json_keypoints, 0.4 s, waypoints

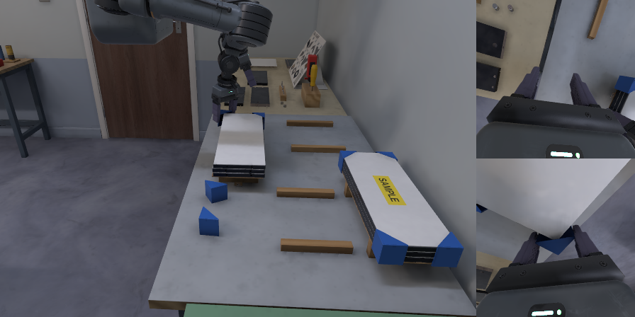R 269 56 85, -10 9 -99, -70 -71 0, 66. L 367 283 158, 38 4 -93, 11 -99 1, 62. Base. Camera 389 -1183 554, -5 88 -46, 100 6 0
{"right": {"points": [280.7, 44.9, 203.4, 299.1, 86.7, 84.5, 238.5, 25.7, 84.7]}, "left": {"points": [321.8, 278.2, 269.0, 371.5, 242.0, 158.1, 362.1, 323.5, 157.6]}, "base": [0.0, 0.0, 0.000]}

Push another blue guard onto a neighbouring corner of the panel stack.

{"right": {"points": [280.2, 45.8, 203.1, 305.4, 73.8, 83.0, 251.9, 19.8, 83.3]}, "left": {"points": [322.2, 277.7, 269.1, 371.9, 241.4, 158.2, 362.6, 322.8, 157.7]}, "base": [0.1, 0.0, 0.000]}
